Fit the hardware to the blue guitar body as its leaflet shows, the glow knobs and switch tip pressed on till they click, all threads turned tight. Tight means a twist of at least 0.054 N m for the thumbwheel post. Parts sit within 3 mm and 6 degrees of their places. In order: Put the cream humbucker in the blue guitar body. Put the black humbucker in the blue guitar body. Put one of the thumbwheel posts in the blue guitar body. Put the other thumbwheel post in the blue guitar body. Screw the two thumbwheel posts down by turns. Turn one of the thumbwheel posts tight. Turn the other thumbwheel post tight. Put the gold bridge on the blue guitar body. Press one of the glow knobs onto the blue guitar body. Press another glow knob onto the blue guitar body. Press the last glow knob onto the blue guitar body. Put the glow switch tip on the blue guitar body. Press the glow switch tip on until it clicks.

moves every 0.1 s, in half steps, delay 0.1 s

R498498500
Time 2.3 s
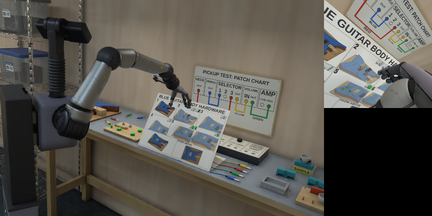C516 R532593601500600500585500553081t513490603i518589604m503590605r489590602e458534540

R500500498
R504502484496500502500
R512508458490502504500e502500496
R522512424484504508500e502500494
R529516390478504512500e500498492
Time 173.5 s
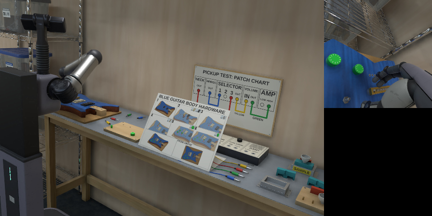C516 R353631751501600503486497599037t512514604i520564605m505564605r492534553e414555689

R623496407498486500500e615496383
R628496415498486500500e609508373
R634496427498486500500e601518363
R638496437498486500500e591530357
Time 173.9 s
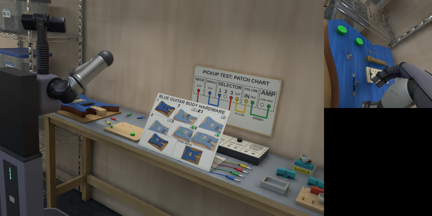C516 R372630736500600503479498598037t512515604i520564605m505564605r492534555e432554671

R640496441498486500500e579542352
R640496439498488500500e569556348
R636498435498488500500e557572346
R634498429500488500500
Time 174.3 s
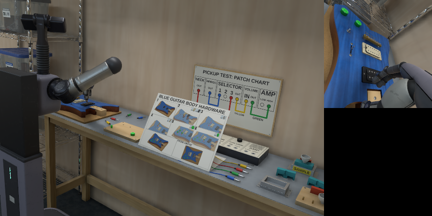C516 R395629726500600502472498596036t512515604i520564605m505564605r492534555e446560648

R626502417500488498500
R617506407498488498500
R607510395498488498500
R599512389498488500500
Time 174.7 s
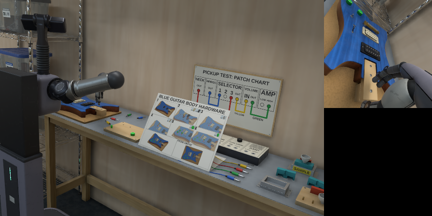C516 R416629714500600502466498594036t512515604i520564605m505564605r492534555e452575623

R589512379498486500500
R579512370498486500500e435672388
R573512366496486498500
R575512366496486498500
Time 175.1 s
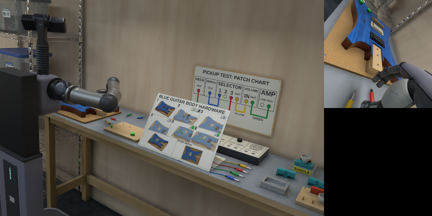C516 R431631696499600503460497592036t512515604i520564605m505564605r492534555e446600602

R585512372496486498500
R599512383496486498500
R611512391496486500500
R617510397496486500500e482518492
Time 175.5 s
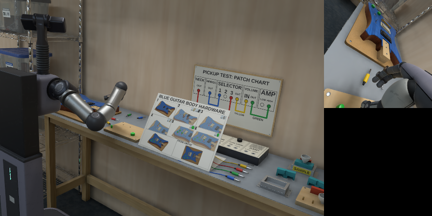C516 R443633676499600502453498588036t512515604i520564605m505564605r492534555e434618592

R617508401496488500500e496504498
R613508405496488498500e506496504
R602510415496490498500
R588514427496490498500
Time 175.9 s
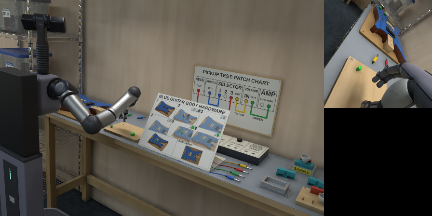C516 R461635660499600502447498585036t512515604i520564605m505564605r492534555e432620591

R566526444e510472496
R544534462496496498500
R524528480
hold
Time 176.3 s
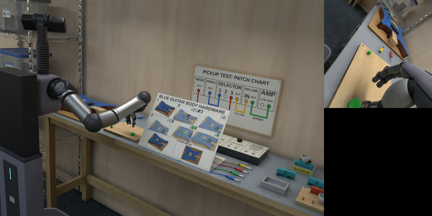C516 R473639650499600501443499582036t512515604i520564605m505564605r492534555e433617591

R504506498
hold
R500500500500500500500
hold
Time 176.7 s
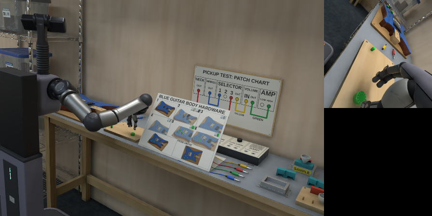C516 R475641649500600500443500582036t512515604i520564605m505564605r492534555e433617590

hold
R502518502
R504538504
R504550504
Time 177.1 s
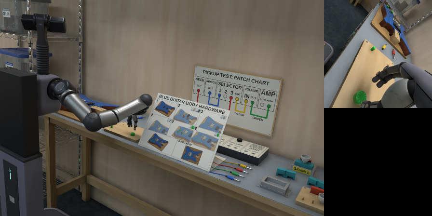C516 R475641649500600500443499582036t512515604i520564605m505564605r492534555e433617590

R502548502
R500534502
hold
hold
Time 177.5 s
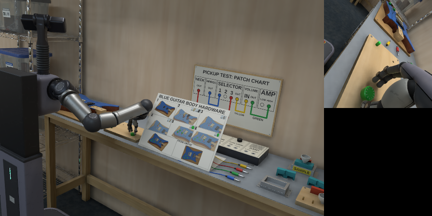C516 R475649649499600500443499582036t512515604i520564605m505564605r492534555e433618590

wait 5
R498498502
hold
hold
R498500502498500498500t500505500i500495500m500495500
R500502502
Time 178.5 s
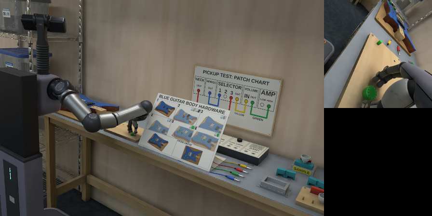C516 R475650649499600500443499582036t512515604i520564605m505564605r492534555e432618590

Rt500505500i500495500m500495500
R500502502t500504500i500495500m500495500
Rt500504500i500495500m500495500
Rt500504500i500495500m500495500
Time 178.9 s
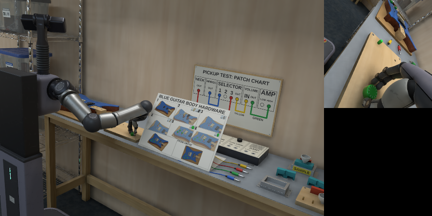C516 R476650649500600500443501582025t513520604i520558605m505558605r492534555e433618590

Rt500504500i500495500m500495500
Rt500499500i500499500m500495500
Rt500503499i500498499m500499499
Rt501511497i499495498m500497498r500500499
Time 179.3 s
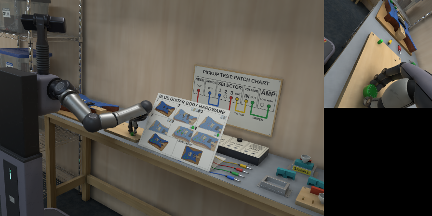C516 R476650649500600500443501582019t512521605i520554606m505553606r492534555e433618590

Rt502517495i499492497m500496497r500500497
R498498500t501513496i499494498m500496498
R498492500t501512497
R498484502i499493498r500500498
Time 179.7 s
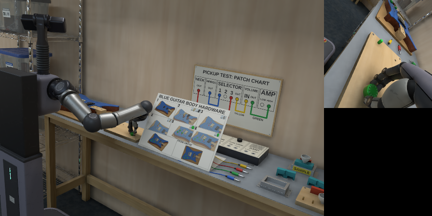C516 R476650649500600500443501582017t513524604i520554605m505552604r492534553e433618590

R494464506t501512497i499492498m500495498r500500498
R484446514r500500498
R458442534t501513496r500500498
R426448556r500500498
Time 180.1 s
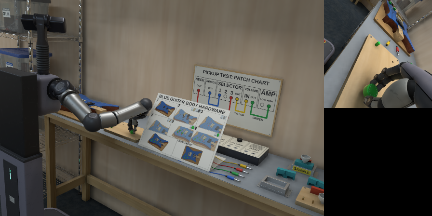C516 R475646650500600500443500582017t513524604i520554605m505552604r492534551e433617590

R402462575t501514496r500501498e494512500
R386472585r500501498
R381478591502500502500t502515495i498491497m500494498
R379480593t502516495i498490497m500493498r500501499
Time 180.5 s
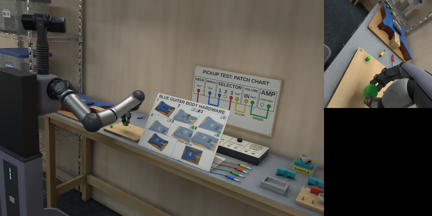C516 R462639660501600499443501582017t512524604i520554605m505553604r492535548e432618590

R379482595
R381482597
R387482603
R395482611
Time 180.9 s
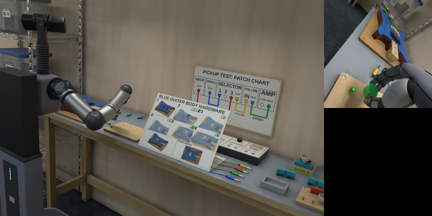C516 R444636674501600500443501582016t512524604i520554605m506552605r492536547e435615591

R401482617
R405484619
R401484617
R395486613
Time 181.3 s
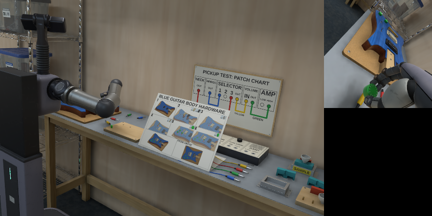C516 R428633691500600499443501582016t512524604i520554605m506552605r492536547e446599601

R389488607
R381492599
R373494589502500500500
R366498577
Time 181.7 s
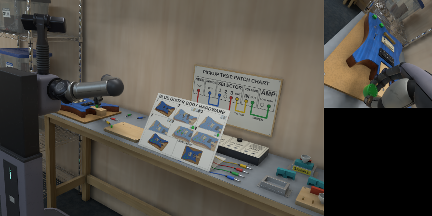C516 R412631708500600499443501582016t512524604i520554605m506552605r492536547e452577622

R362500571
R360502567e437410652
R360502569e421422650
R362504571e409436645
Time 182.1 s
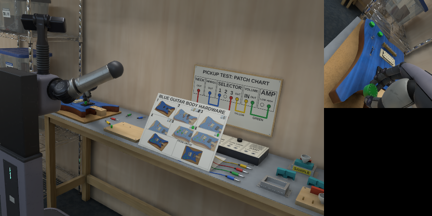C516 R392631720501600499443501582016t512524604i520554605m506552605r492536547e447560646

R362504573
R364502577
R370502579
R378502581
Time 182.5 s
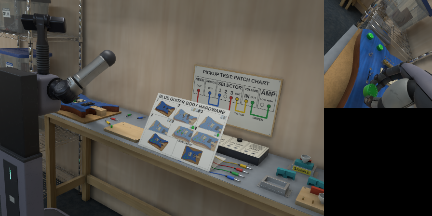C516 R371632731501600499443501582016t512524604i520554605m506552605r492536547e432551668

R392504577e413514592
R408508569
R430520554
R452528538
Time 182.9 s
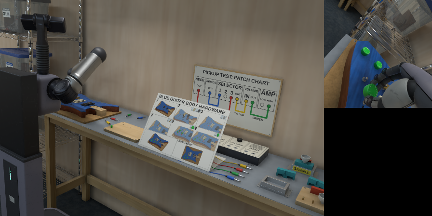C516 R353633743501600499443501582016t512524604i520554605m506552605r492536547e417552683

R472526522
R486516510t503516495m499493497
hold
hold
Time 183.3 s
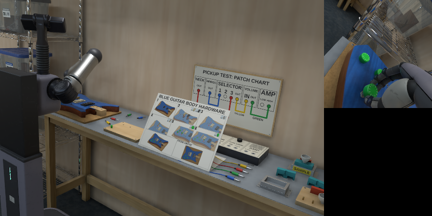C516 R347636748501600500443501582016t513524604i520554605m505552605r492536547e411554689

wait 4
R500500498
hold
hold
hold
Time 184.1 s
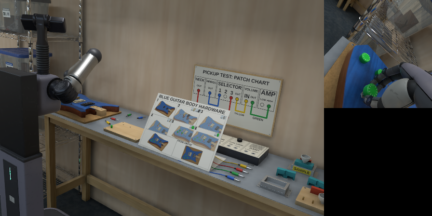C516 R347637747500600500443500582016t514524604i520554605m505552605r492536547e411554689

R500500500498500500500
R502502500496500500500
R504502500t501516495m500494497
R504502500
R502504500
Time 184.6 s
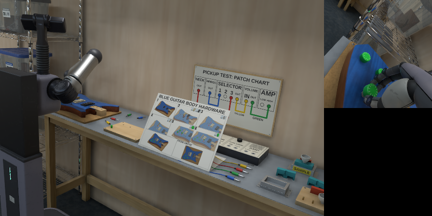C516 R348637747500600499443501582016t514524604i520554605m505551605r492536547e411555689

R500508498
R498510498
R498512498
R500514500
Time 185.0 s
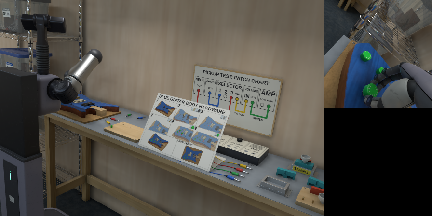C516 R348638747500600498443502582016t513524604i520554605m505552604r492536547e411555689

R500514500
R500512500
Rt500516495m500495498
hold
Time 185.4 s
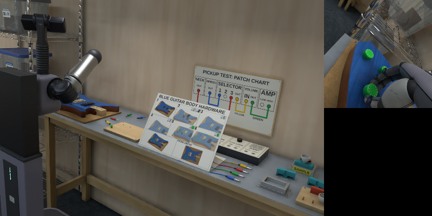C516 R348640747500600498443502582016t513524604i520553605m505551604r492536547e410555690

R500500500
hold
hold
R500500500
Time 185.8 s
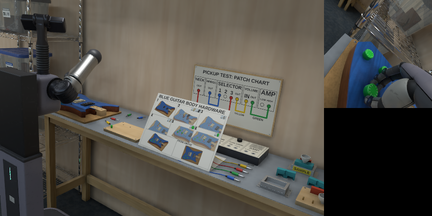C516 R348640747500600498443501582016t512524604i520553605m505552604r492536547e410555690

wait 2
Rt502519494i498489496m500492497
R500502500t503529488i498484494m499488494
R500508500t503530486i497483493m499487493
R500514500t504531486i497482493m499486493
R500518500
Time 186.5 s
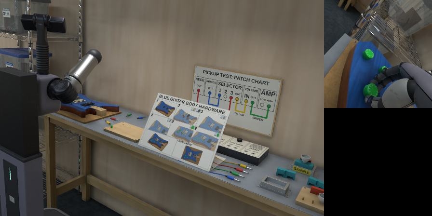C516 R348640747500600498443501582015t512525604i520553605m504551604r492536547e410555690

R500522500m500487494
R500522500498500500500
R500518500
R500504500
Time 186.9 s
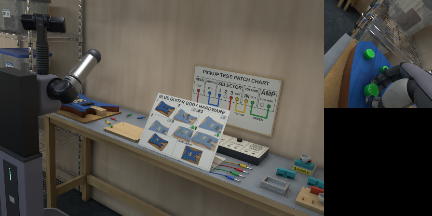C516 R348641747500600499443501582014t511525604i520553605m504551604r492536547e410555690

R500494500
R500492500
R500492500
hold
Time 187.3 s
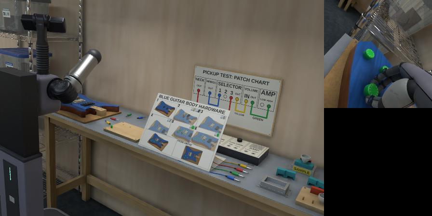C516 R348641747500600498443501582014t511525604i520553605m503551604r492536547e410555690

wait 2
R500494500t504524490i498487495m501490495
R500492500t501509498i499495499m500497499
Rt500499500i500501500m500501500
R500488498t500498500i500502500m499502500
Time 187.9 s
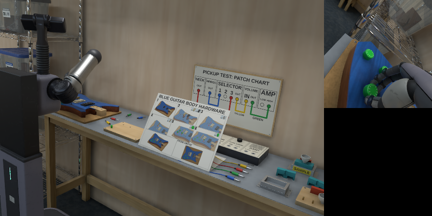C516 R348640747500600498443502582016t512524604i520554606m504551605r492536547e410555690

R504468496t500498500i500503500m499503500
R510450488t500498500i500503500m500504500
R536446466m500503500
R568456442500502500500t500498500m501502500r500499503e570474430
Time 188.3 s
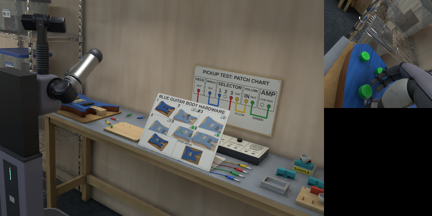C516 R349635747500600498443501582022t512521604i520558606m503555604r492536547e412554688

R594472423t501499500m501502501r500499504e585476410
R609486413500504500500t501500500r500499504e593486399
R616492415m501502501r500499505e597500389
R622496419500504500500m501501500r500499504e601518381
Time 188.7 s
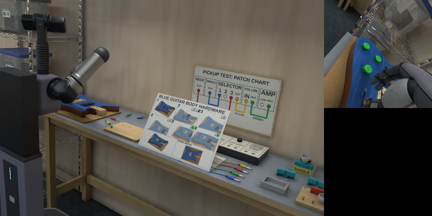C516 R363631736500600499444501583025t512520604i520558606m504557605r492535551e424550676

R626496425e601536373
R630496429500504498500r500500502e597554367
R632498433r500500501
R632498437
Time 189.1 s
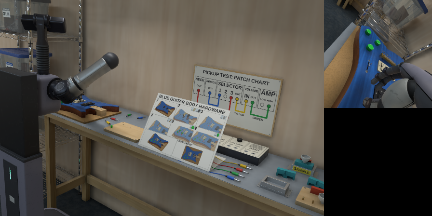C516 R384630724500600500446500584025t512520604i520558606m505558605r492534555e439554657

R632498437498502500500
R632498437498502500500
R626502427
R620506417500502498500
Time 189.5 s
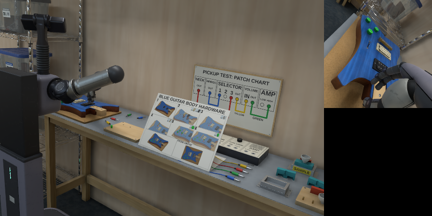C516 R405629714500600500447500585025t512520604i520558606m505558605r492534555e450567634

R613510407
R605514399500502498500
R597516391498502500500
R587518384498502500500e439670394
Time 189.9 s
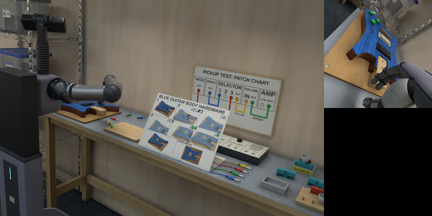C516 R423630700500600501448499585025t512520604i520558606m505558605r492534555e450586611

R579518382498504500500
R573518384
R565522392
R557526408
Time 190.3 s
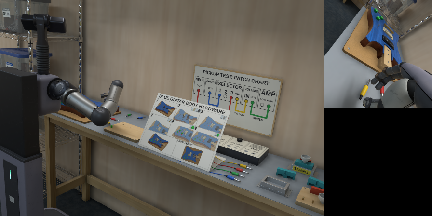C516 R435633682500600502449498586025t512520604i520558606m505558605r492534555e440611596

R542536432496502498500
R528540456
R514532476
R506520490
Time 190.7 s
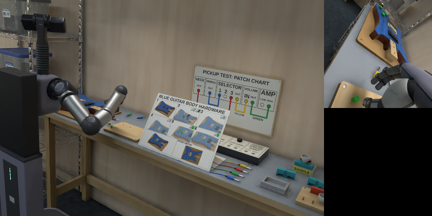C516 R442638672500600501450499587025t512520604i520558606m505558605r492534555e431622590

hold
R500502500
hold
hold
hold
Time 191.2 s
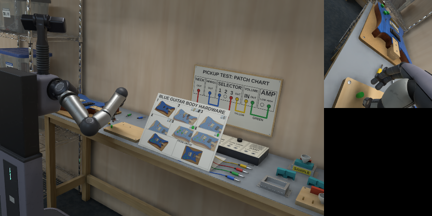C516 R442640671500600500450500587025t512520604i520558606m505558605r492534555e429623589

hold
R498498504
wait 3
R500514504
R500528504500500502500
R500540504
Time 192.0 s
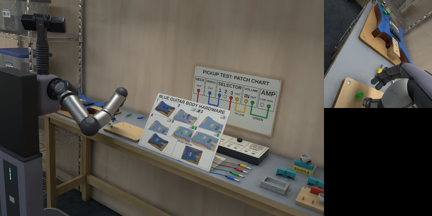C516 R442641671500600500450500587025t512520604i520558606m505558605r492534555e429622589

R500542504e486516496
R500540504
R498532502
R498522502
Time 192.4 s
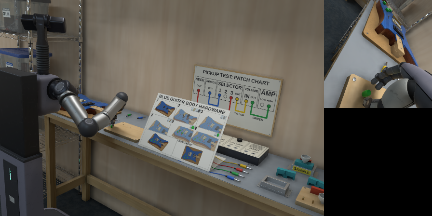C516 R443647671499600500450500587025t512520604i520558606m505558605r492534555e428624589

hold
hold
hold
hold
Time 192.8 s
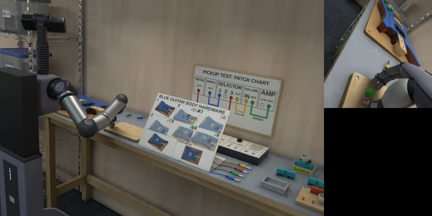C516 R442649671499600500450500587025t512520604i520558606m505558605r492534555e427625588

Rt500504500i500495500m500496500
R498502500500500498500t500505500i500494500m500495500
Rt500505500i500494500m500495500
Rt500504500i500494500m500495500
Rt500504500i500494500m500495500
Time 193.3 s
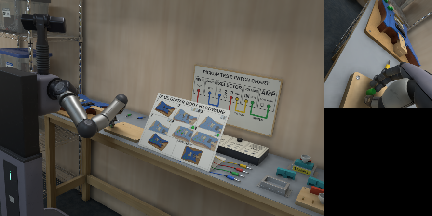C516 R442650671500600500450500587015t512525604i520552606m505553605r492534555e426625588

R500500502t500504500i500494500m500495500
Rt500504500i500493500m500495500
Rt500505500i500494499m500495500
Rt500501500i500497499m500499500
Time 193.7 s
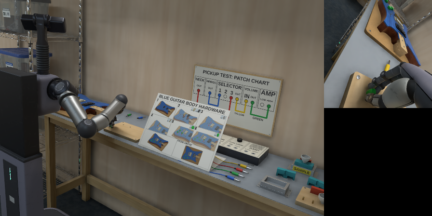C516 R442650671500600500450500587006t512528605i521546607m505547606r492534555e426625588

Rt501505498i499496498m500498498
Rt501510496i498495498m500496497r500500498
R498498502t502513495i498494497m500495497
R498494502i498494498r500500497
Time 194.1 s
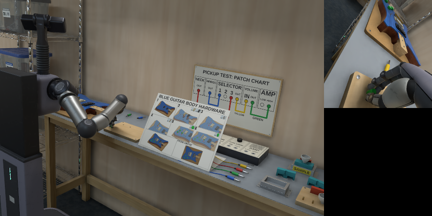C516 R443650671500600500450500587004t512529604i520545606m505546605r492534554e426625588

R498484502t501511497
R498466506500502500500r500500498
R496446514500506502500t501510497i498493497r500500498
R490438542500516502500
